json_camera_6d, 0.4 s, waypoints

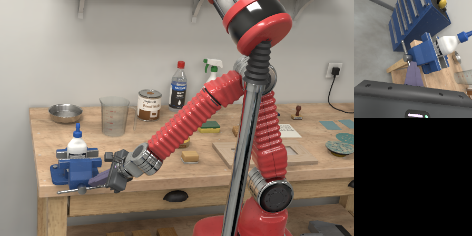R -277 213 1791, -68 33 65, 17 -79 58, 0. Camera 999, 11 -91 -39
{"arm": {"position": [-0.277, 0.213, 1.791], "rotation": [-0.709, -0.511, -0.486, 0.171, -0.793, 0.584], "gripper": 0.000}}

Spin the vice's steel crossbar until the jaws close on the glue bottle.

{"arm": {"position": [-0.313, 0.291, 1.819], "rotation": [-0.730, -0.496, -0.470, 0.173, -0.800, 0.575], "gripper": 0.000}}
